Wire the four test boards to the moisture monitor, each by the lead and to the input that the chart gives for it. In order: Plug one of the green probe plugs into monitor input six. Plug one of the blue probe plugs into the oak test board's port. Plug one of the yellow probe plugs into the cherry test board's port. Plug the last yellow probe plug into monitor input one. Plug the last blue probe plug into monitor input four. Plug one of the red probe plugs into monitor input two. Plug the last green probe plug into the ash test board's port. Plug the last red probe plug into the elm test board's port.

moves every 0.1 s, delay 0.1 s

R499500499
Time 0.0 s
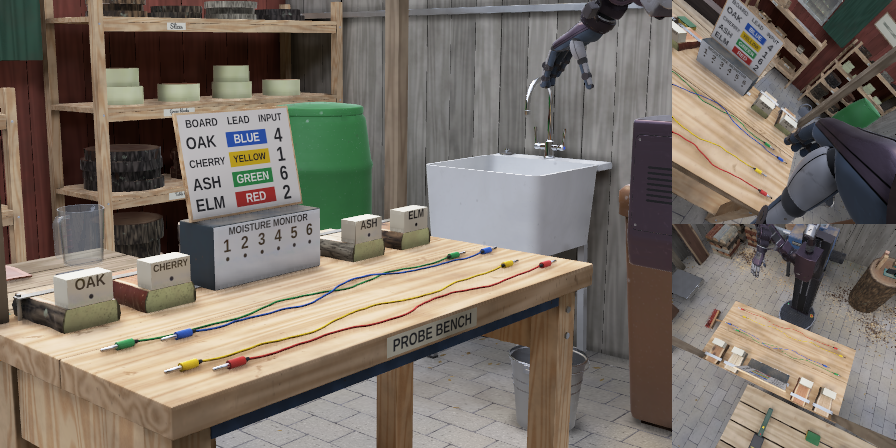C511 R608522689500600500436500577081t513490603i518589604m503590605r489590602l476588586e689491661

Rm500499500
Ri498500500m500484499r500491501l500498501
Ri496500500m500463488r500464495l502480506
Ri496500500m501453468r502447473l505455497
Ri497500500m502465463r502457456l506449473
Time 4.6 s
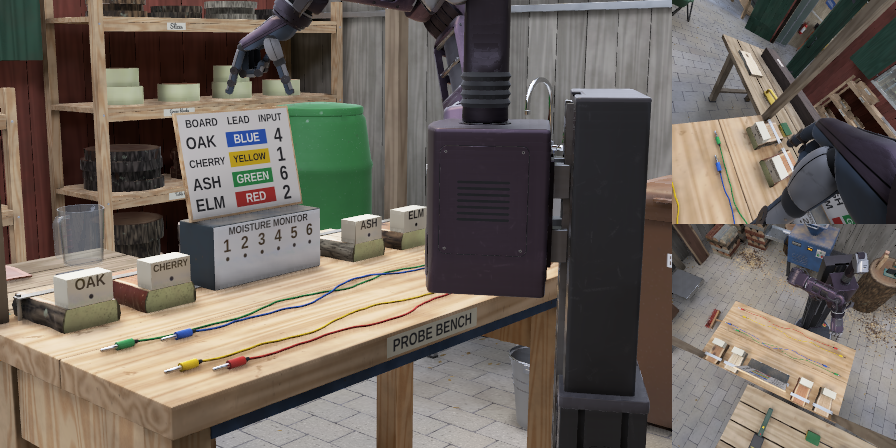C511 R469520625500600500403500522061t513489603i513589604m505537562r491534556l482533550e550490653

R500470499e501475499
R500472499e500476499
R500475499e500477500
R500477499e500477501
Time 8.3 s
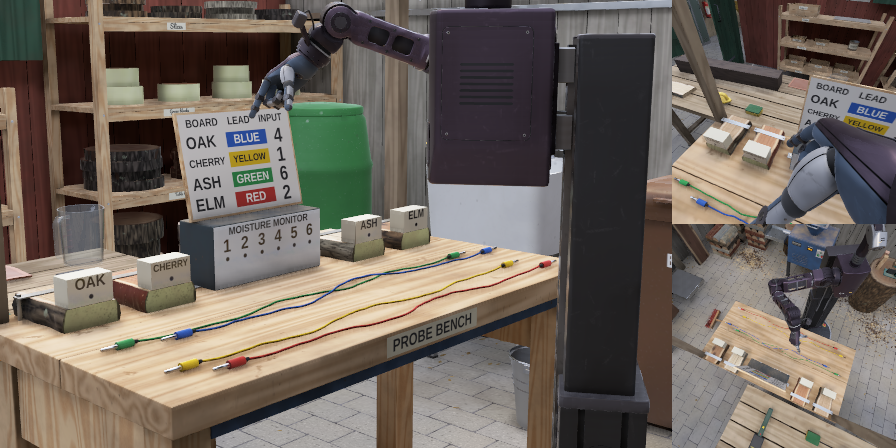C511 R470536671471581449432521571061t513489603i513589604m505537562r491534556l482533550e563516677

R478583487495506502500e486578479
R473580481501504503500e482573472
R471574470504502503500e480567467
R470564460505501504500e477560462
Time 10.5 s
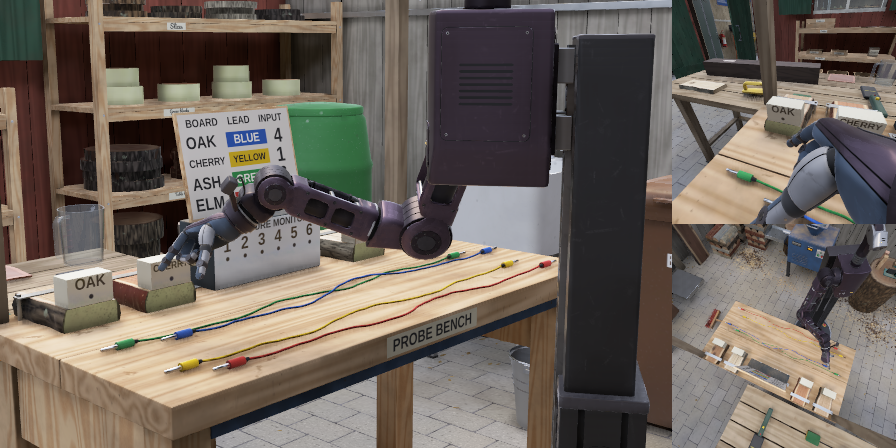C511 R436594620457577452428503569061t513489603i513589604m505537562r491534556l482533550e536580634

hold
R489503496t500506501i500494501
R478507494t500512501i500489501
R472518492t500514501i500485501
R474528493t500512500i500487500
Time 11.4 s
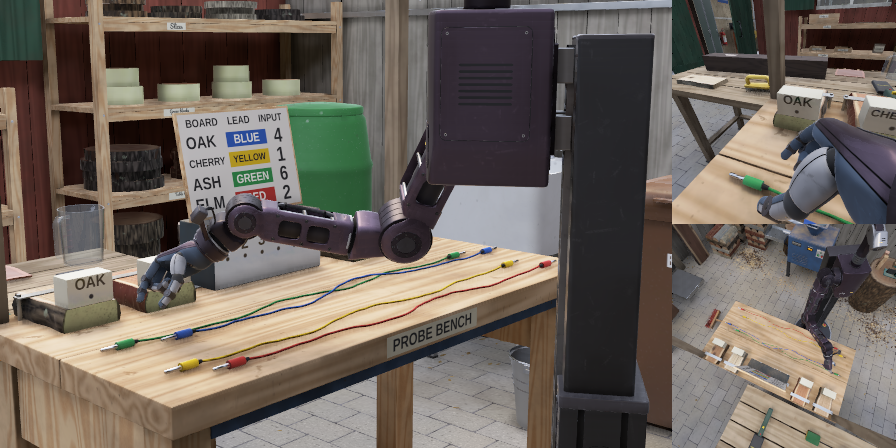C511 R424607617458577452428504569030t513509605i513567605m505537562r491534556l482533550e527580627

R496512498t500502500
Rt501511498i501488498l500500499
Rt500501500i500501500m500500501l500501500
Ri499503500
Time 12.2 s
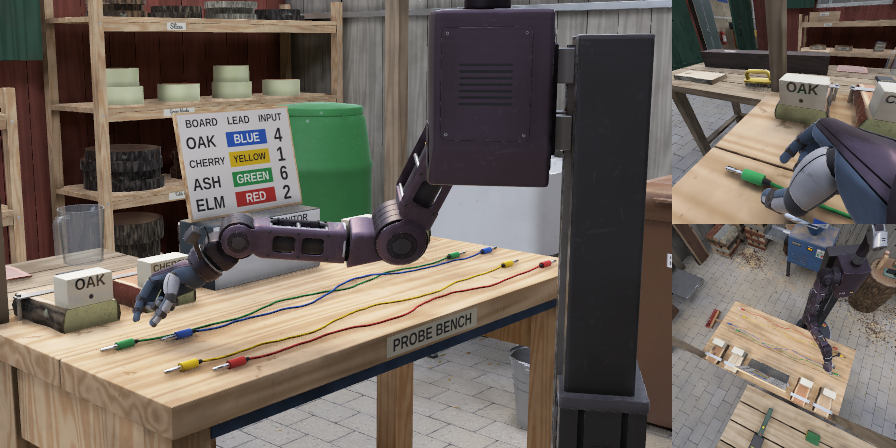C511 R421613616457577452428504569021t513516604i512562605m506537563r491534555l482533550e525580625

R490510489
R489511488
R490512490
R493511492
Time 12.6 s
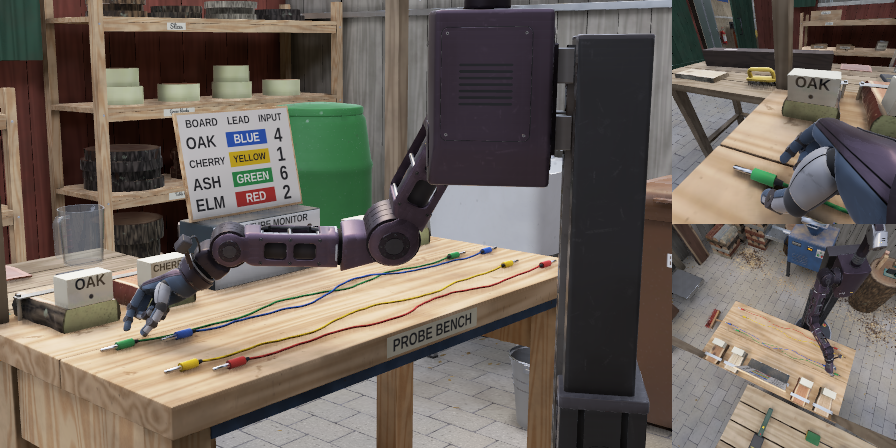C511 R418617613457577452428504569021t513516604i512563605m506537563r491534555l482533550e521579621

R496509495
R499505497
R500502499
R500500499
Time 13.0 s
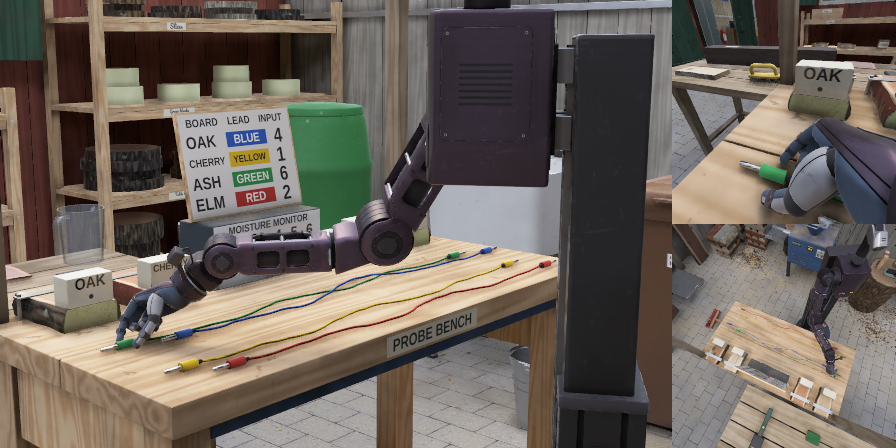C511 R416620611457577452428504569021t513516604i512563605m506537563r491534555l482533550e519579619

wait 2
R500500499
R501502499
R501504499
R501505498
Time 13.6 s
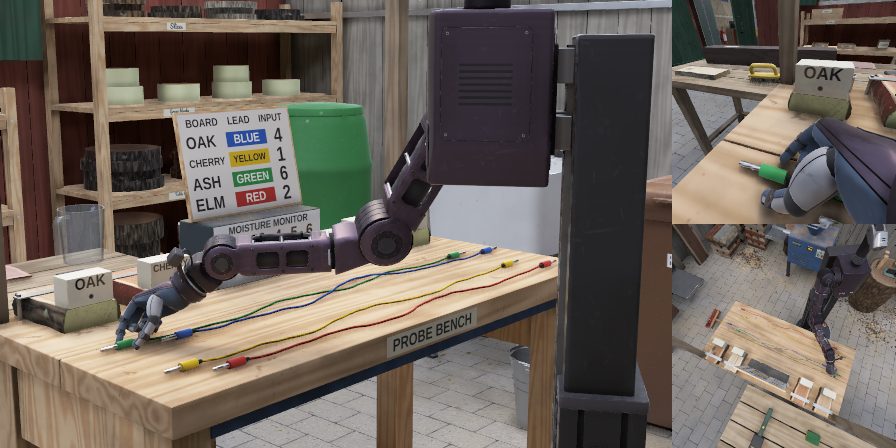C511 R415621611457577452428503569021t513516604i512563605m506537563r491534555l482533550e518579619

R500499499
R500499498i500501501
hold
hold
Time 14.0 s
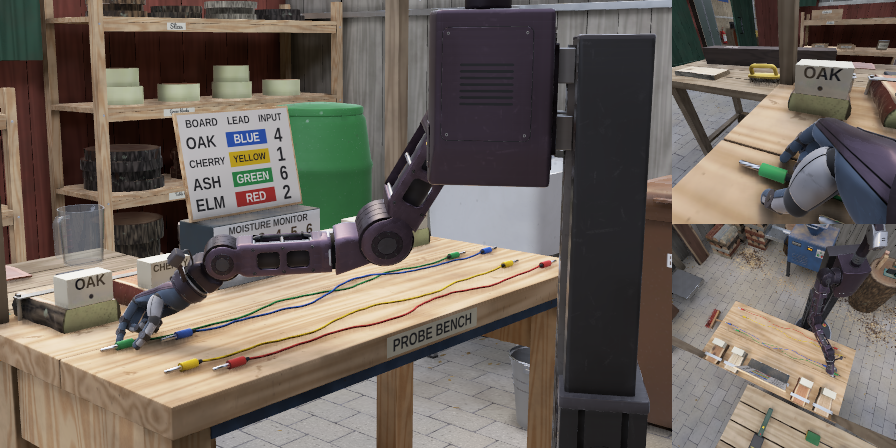C511 R415621611457577452428503569022t513516604i513563605m506537563r491534555l482533550e518579619

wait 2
R501501499t500505500i500494500
R501502499500501500500
Rt500505500i500493499
Rt500504500i500493499
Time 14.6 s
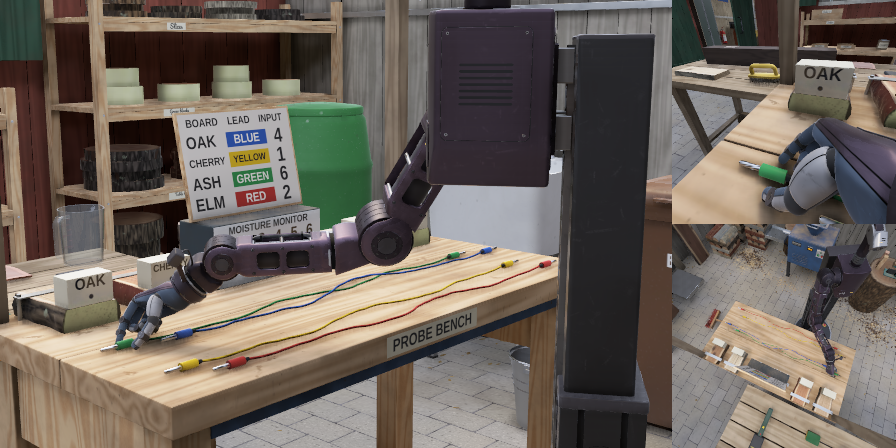C511 R415621611457576452428503570017t513519604i513560606m506537563r491534555l482533550e518579618

Rt500504500i500493499
Rt499504500i499495500
Rt500504500i500496500
Rt500504500i500495500
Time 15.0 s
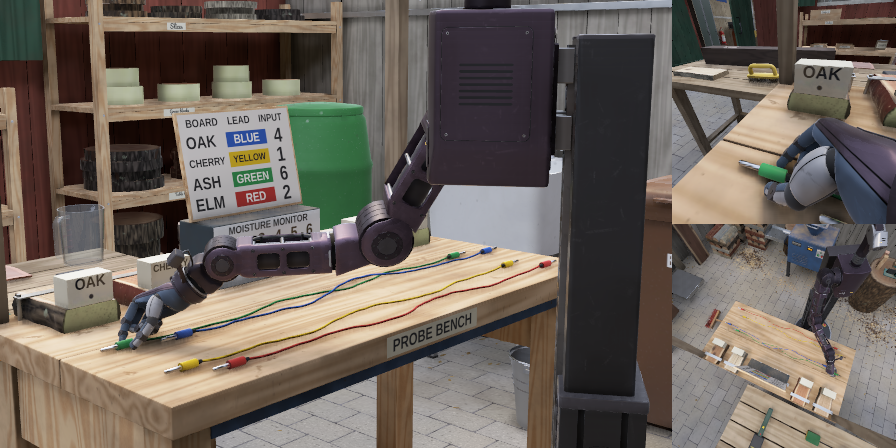C511 R415621611457576452429503570009t513524605i513554605m506537563r491534555l482533550e518579618

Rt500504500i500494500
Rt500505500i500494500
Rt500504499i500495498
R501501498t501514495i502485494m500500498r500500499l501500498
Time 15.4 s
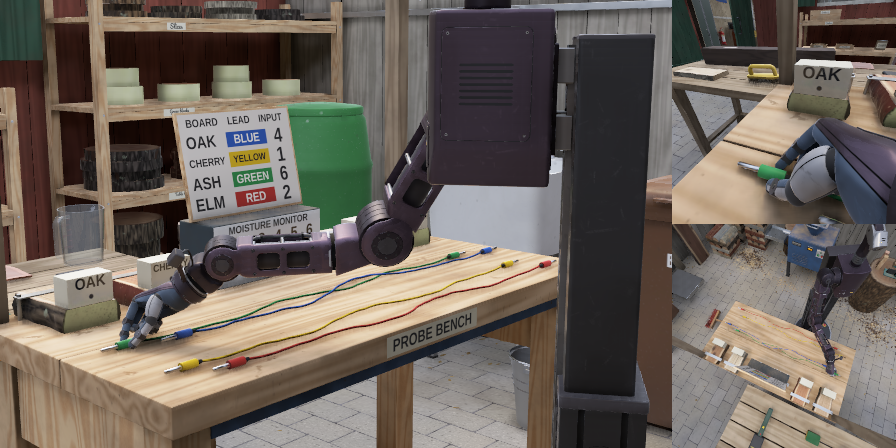C511 R415621611457576452429503570004t513527605i513551606m506537563r491534555l482533550e518579618

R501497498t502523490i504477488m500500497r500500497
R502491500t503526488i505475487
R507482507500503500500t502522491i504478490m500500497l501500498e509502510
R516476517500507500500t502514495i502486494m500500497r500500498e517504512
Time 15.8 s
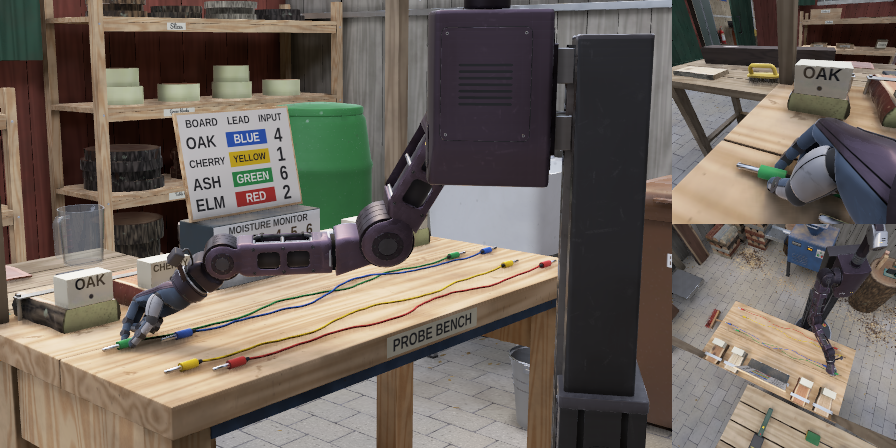C511 R416620611457577452429504570001t512529604i514549605m506537560r492534553l482533548e519579618

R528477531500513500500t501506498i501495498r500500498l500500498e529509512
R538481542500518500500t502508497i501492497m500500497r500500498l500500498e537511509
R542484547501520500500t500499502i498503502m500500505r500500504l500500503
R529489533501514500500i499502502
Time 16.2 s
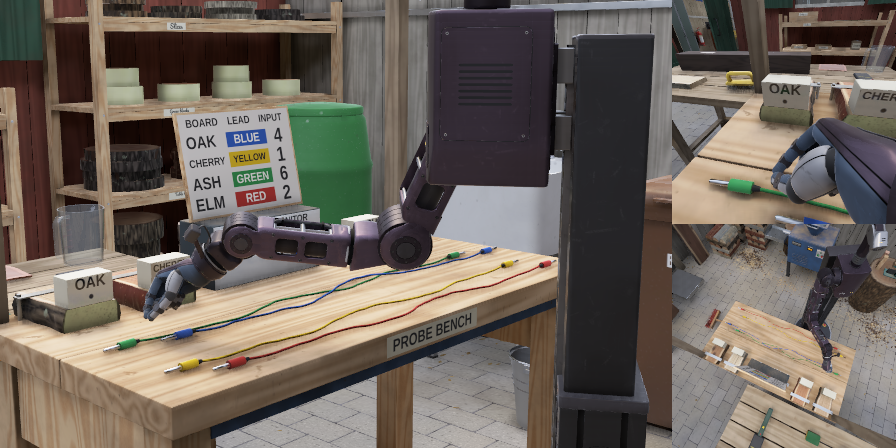C511 R425612622451577459440504580000t512535603i515543603m506537557r492533551l482533546e529582623

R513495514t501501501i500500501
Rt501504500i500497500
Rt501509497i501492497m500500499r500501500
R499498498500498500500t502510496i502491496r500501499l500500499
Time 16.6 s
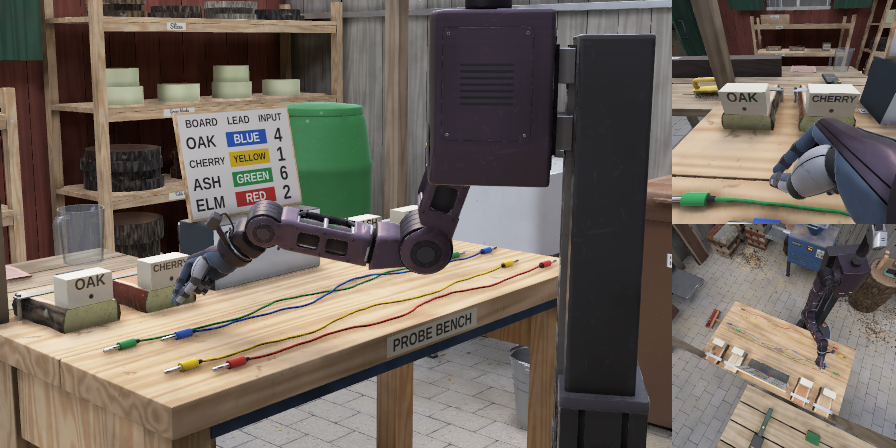C511 R432609631446577466450503587000t512534604i514544605m506537562r492533555l482533550e535584623

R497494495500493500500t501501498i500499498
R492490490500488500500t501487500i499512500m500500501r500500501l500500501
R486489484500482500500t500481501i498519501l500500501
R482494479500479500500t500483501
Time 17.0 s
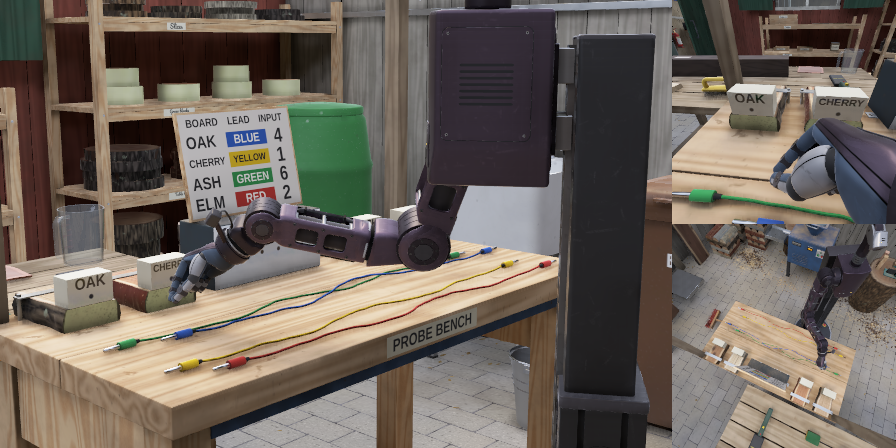C511 R430607628450577460441503581001t513530604i514549605m506537562r492534555l482533550e533581628

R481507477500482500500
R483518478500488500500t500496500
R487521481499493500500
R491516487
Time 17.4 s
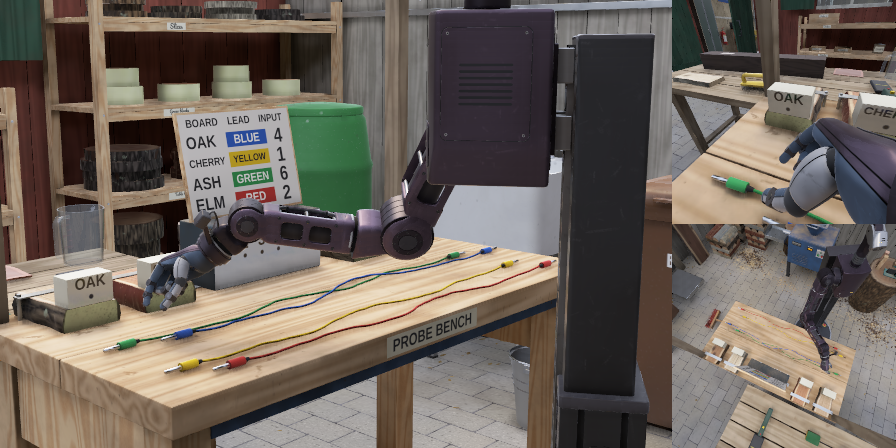C511 R424609621459577451426504568021t513517604i513562606m506537562r492534556l482533550e527579630

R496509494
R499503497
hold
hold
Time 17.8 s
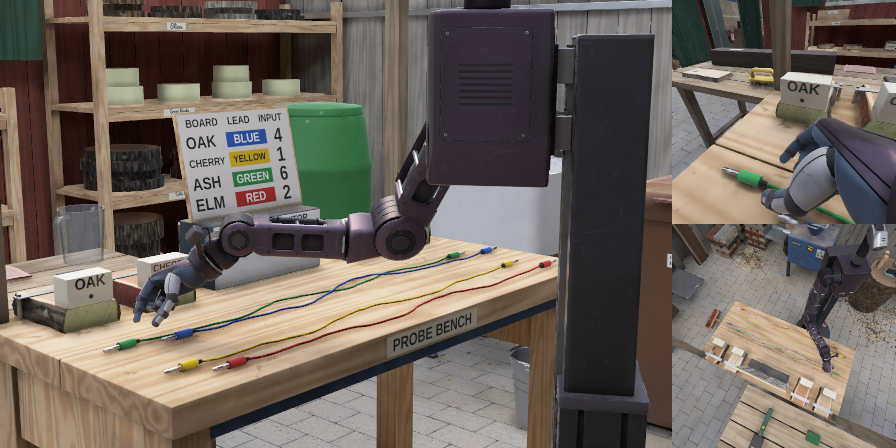C511 R422613618460577449425504566022t512516605i513563606m506537562r492534556l482533550e525579628

R498502496
R495505492501500501500
R491508488
R490510485
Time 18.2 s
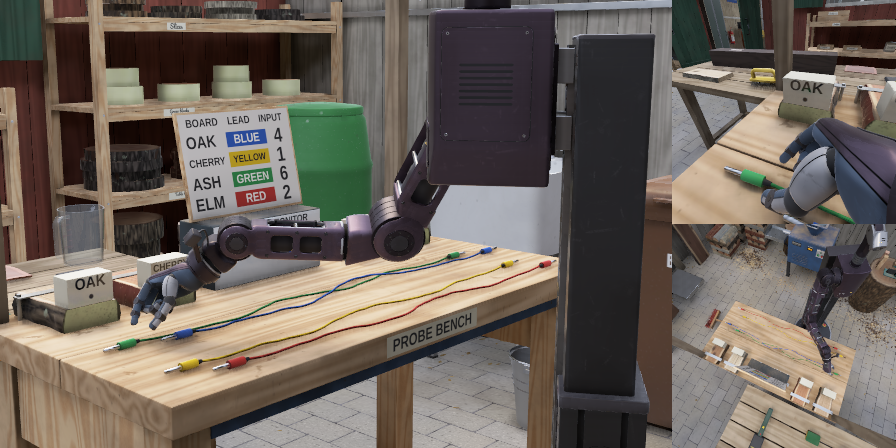C511 R421615616460577450425503566022t512516605i513563606m506537562r492534556l482533550e524579627

R490511486
R492511488
R495509493
R498507495
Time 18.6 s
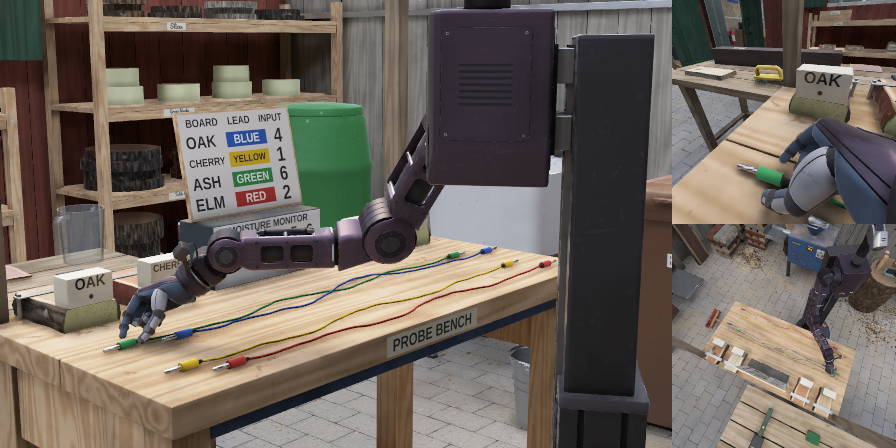C511 R417619612460577450424503565022t512516605i513563606m506537562r492534556l482533550e520579622

hold
hold
hold
R500500499
R500502499
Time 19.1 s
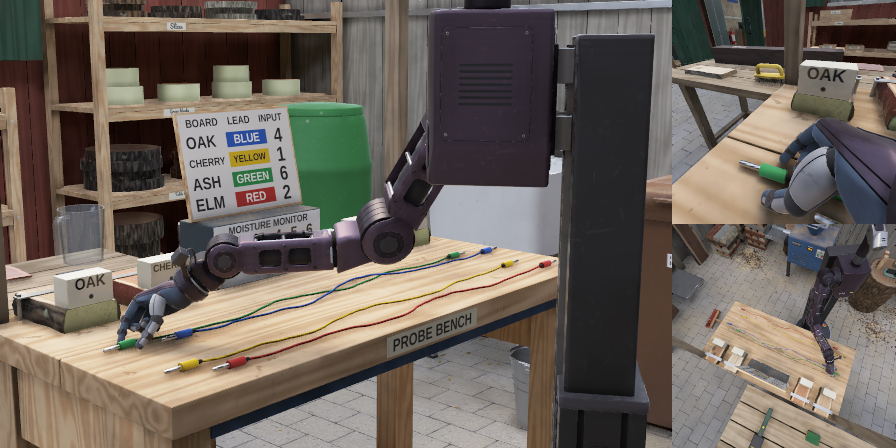C511 R416620611460577450425503566022t512516605i513563606m506537562r492534556l482533550e519579621

R500503499
R501504499
R500499499
Ri500501500
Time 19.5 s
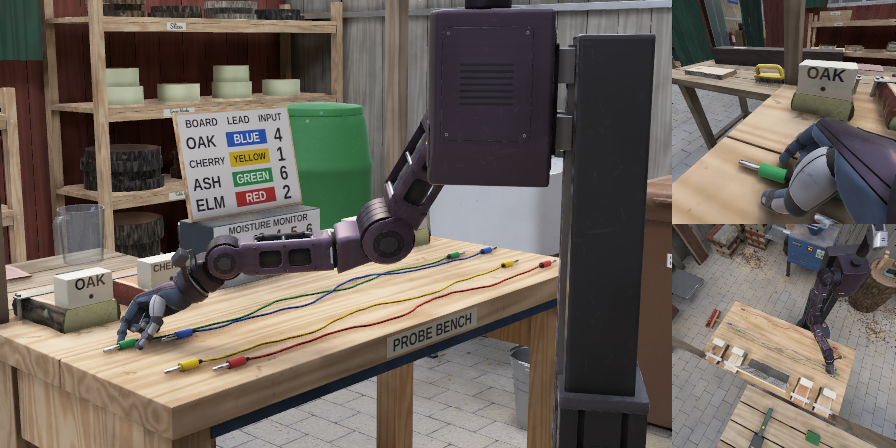C511 R416621611459577450425502566022t512516605i513563606m506537562r492534556l482533550e519579621

R500499499
hold
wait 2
R501500499
R501502498
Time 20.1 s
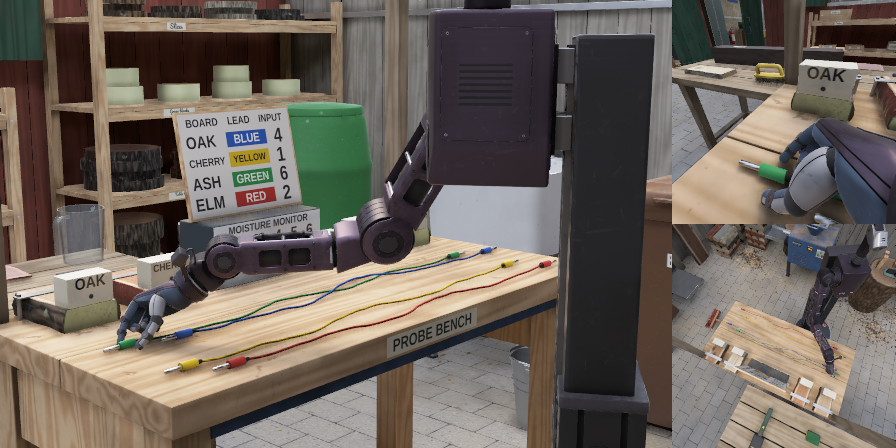C511 R416621611460577450425503566022t512516605i513563606m506537562r492534556l482533550e519579621

R501503498
R500504498
R500499499
Ri499500500
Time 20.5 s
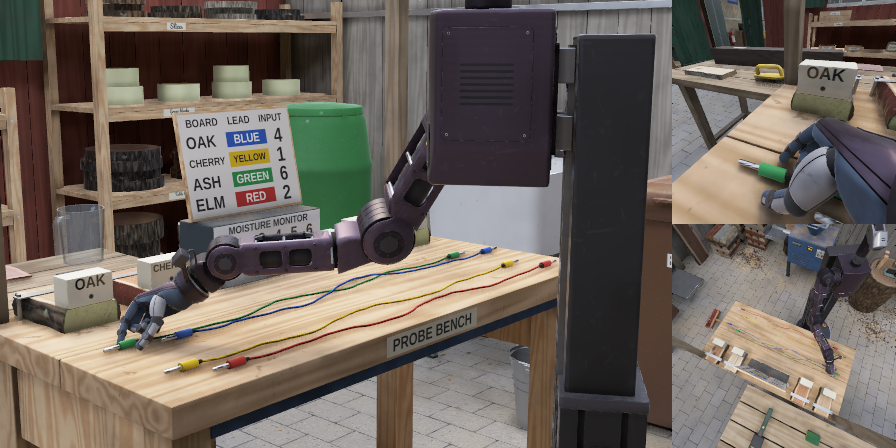C511 R416621611459576450425502566022t512516605i513563605m506537562r492534556l482533550e519579620

hold
hold
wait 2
R500501498499500500500t500505500i500494500
R500503498499500499500
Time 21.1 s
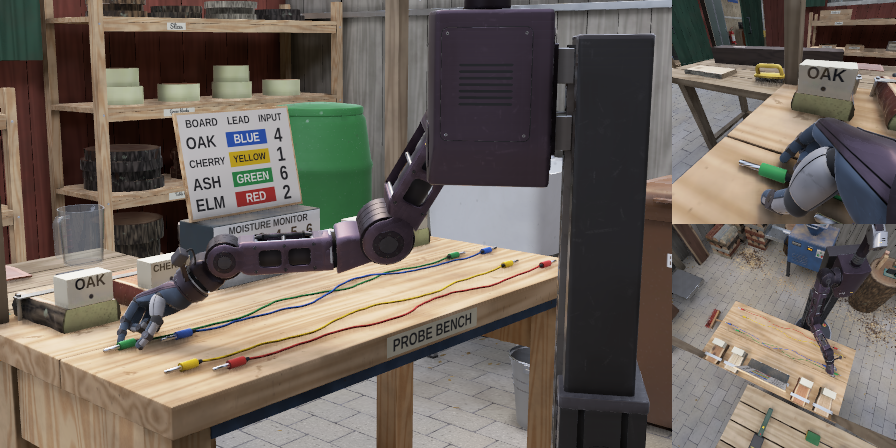C511 R416621611459576450425503566021t513517605i513562606m506537562r492534556l482533550e519579621

Rt500505500i500494500
Rt500504500i500493500
Rt500504500
Rt500504500i500492499
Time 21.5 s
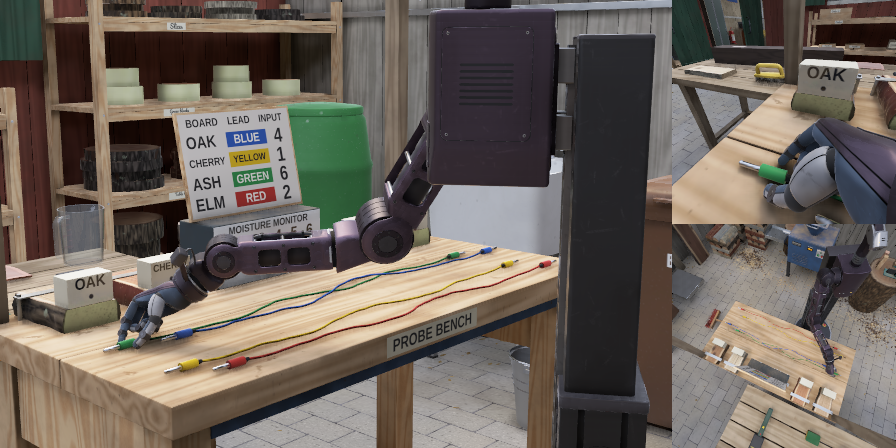C511 R416621611460576450425503566012t513522605i513557606m506537562r492534556l482533550e519578621

Rt500504500i500491499
Rt500504500
Rt500504500i500494500
Rt500505500i500497500
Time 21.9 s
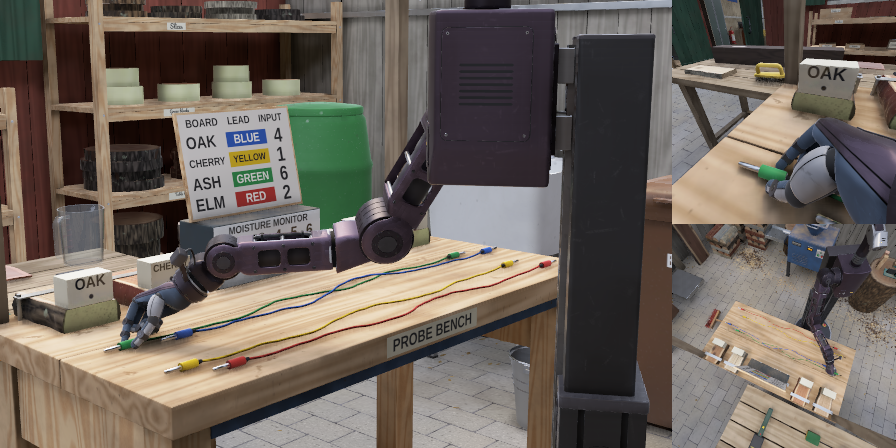C511 R416621611460576449425504566005t513526605i513551606m506537562r492534556l482533550e519578621

Rt500506498i501493497r500500499
Rt501515495i503483493m500500498r500500498l500500498
Rt503523489i505475487m500500497r500500497l501500498
Rt503525488i505475487
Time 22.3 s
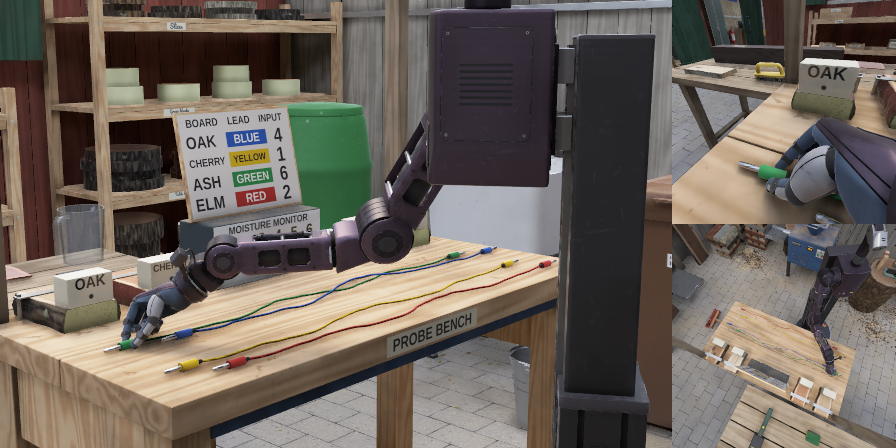C511 R416621611460576449425504566003t513528604i513549605m506537561r492534554l482533549e519578621

Rt503525488i505474487m500500497r500500498l501500498
Rt502525489r500500498
Rm500500497r500500498l500500498
R501499499r500500498l500500498
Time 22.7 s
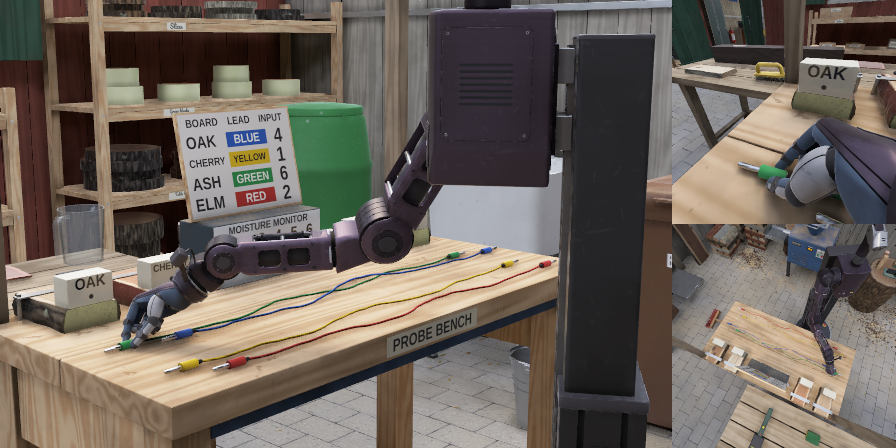C511 R416621611460576449425504566002t513529604i513549605m506537558r492534552l483533547e519578621

R501495499
R505487504500502500500t503525489m500500498r500500498l500500498
R511478511500505500500t502518493i503481492m500500498r500500498
R522476524501511500500t502511497i502488496m500500498r500501498l500501498
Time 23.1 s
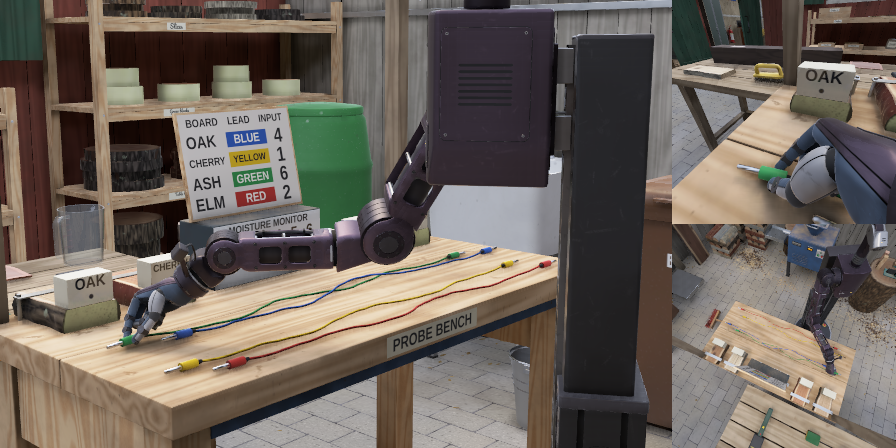C511 R417618612459576450426504567002t512529604i514548605m506537556r492534550l482533545e519579621

R533479537501516500500t502512496i501486495m500500498
R541483546501520500500t504515495i501483493
R544484550500522500500t505519493i503482492m500501498r499501499l500501499
R544484550501522500500t504521491i504479490
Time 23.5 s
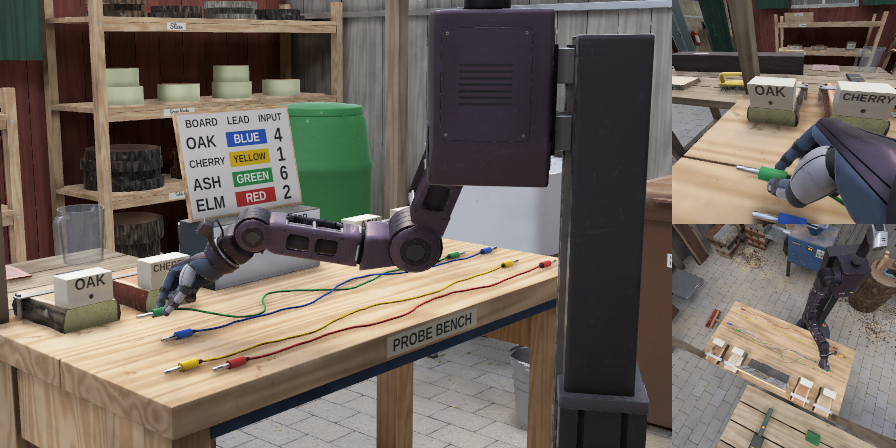C511 R430610627450577460441504581003t512528604i514548606m506537553r492535548l482534543e531583623

R543485550501522500500t504524490i505477489e535505505
R544485551501522500500t504526488i505476487r500501499e532502506
R543486550501522500500e529501505
R543487550501522500500
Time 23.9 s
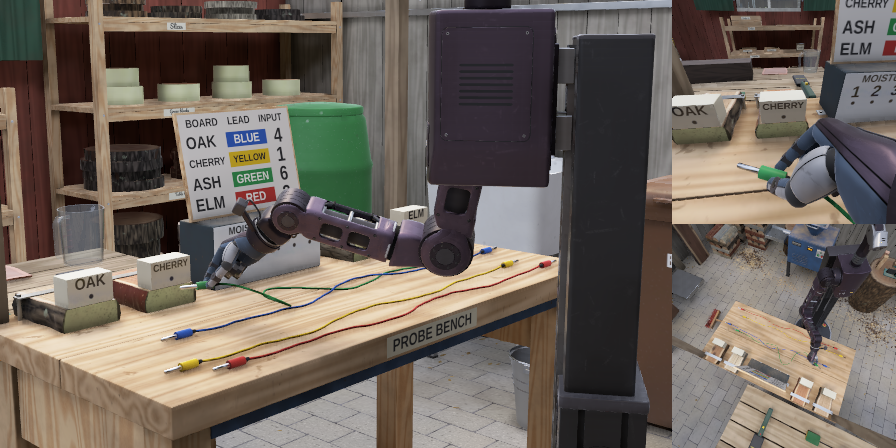C511 R446604647441577477467503594002t513528604i513548605m506538552r491536547l482535542e545585625

R543488550501522500500
R543490551501521500500
R543493551501521500500
R543496552501521499500e518497506
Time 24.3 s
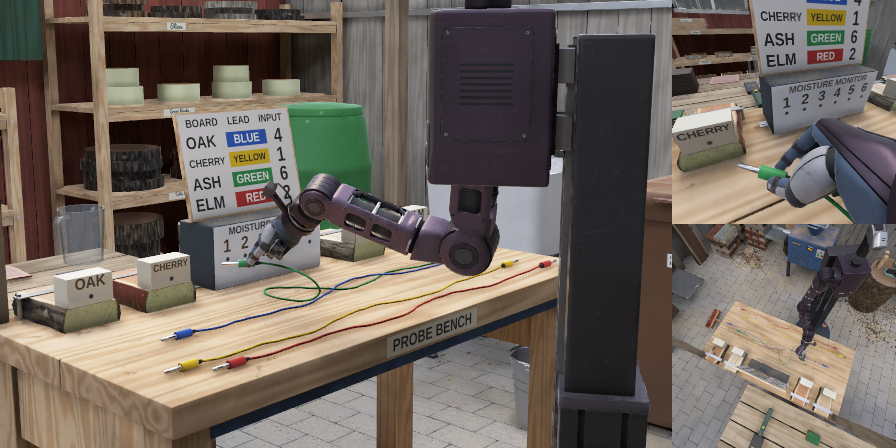C511 R463600667436577495495502600002t513528604i513548605m506538552r491536547l482535542e554585625

R543498551501520499500e516496508
R543500551501519499500e514496508
R543501551500520500500e511497507
R543502551501520500500t503523491i504477489e508496508
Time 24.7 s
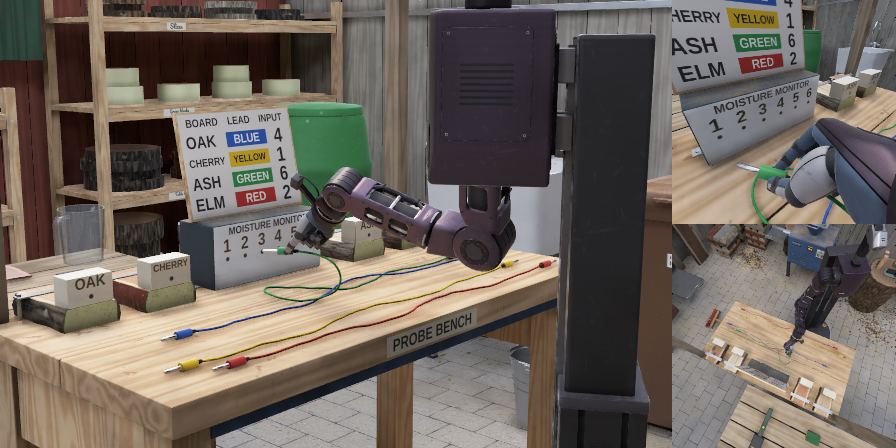C511 R482599690438577514524502597002t513528604i513548605m506538552r491536547l482535542e562583629

R543502551501520500500t504525489i505475487e506495509
R542502551501519500500
R542501551501519500500
R536503550501519499500
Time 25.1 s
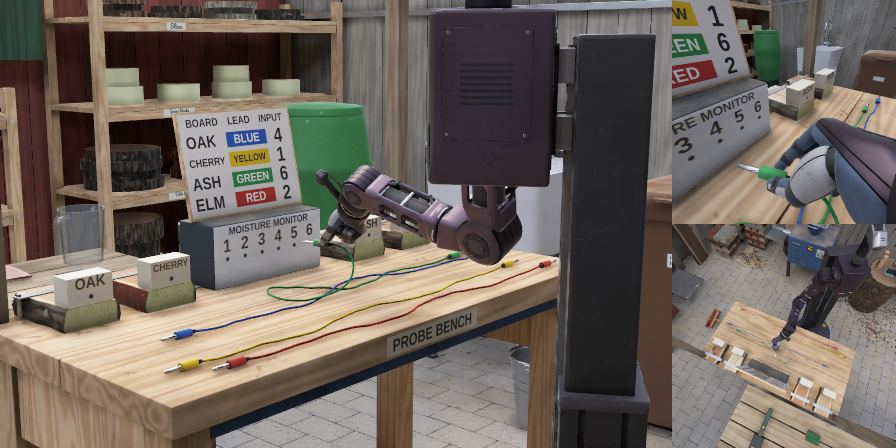C511 R497600708442577528545502589002t513528604i514548605m506538552r491536547l482535542e563582631

R525507549501519499500e483493519
R508511543501516499500
R491514534501513500500
R482514524500509500500
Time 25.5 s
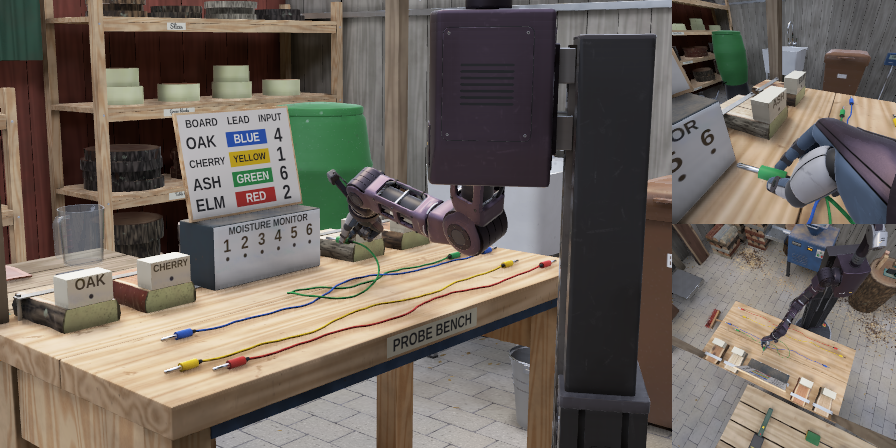C511 R506603726451577540564501577002t513528604i514548605m506538552r491536547l482535542e558579638

R481511515500506500500
R487506508501504499500
R494503503t503522491i504478490
Rt502515495i502486494
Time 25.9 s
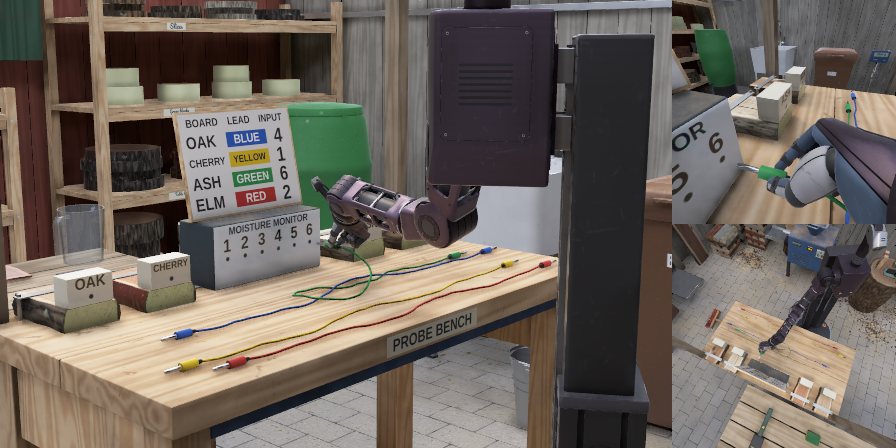C511 R500608732454577545570500572002t513528604i514548605m506538552r491536547l482535542e547577642

Rt502511497i502488496
hold
Rt502512496
Rt502513496
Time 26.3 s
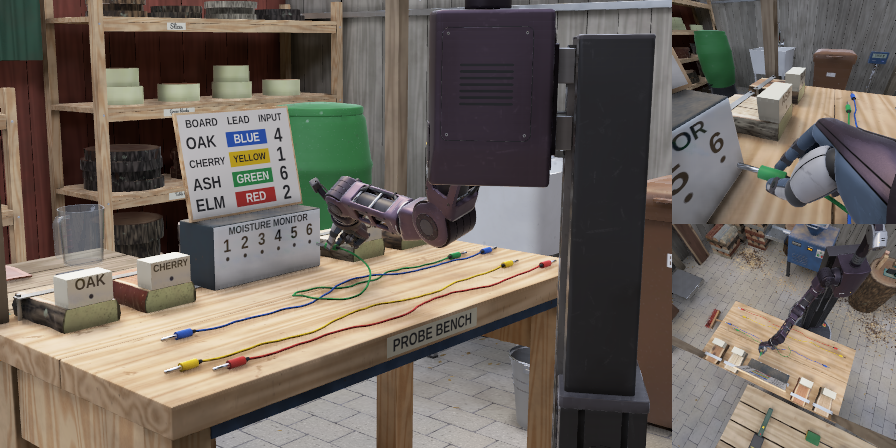C511 R500608733455577545570500571004t513527605i514548606m506538552r491536547l482535542e546577642

R499499499
hold
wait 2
R499499500
R497498501500501500500
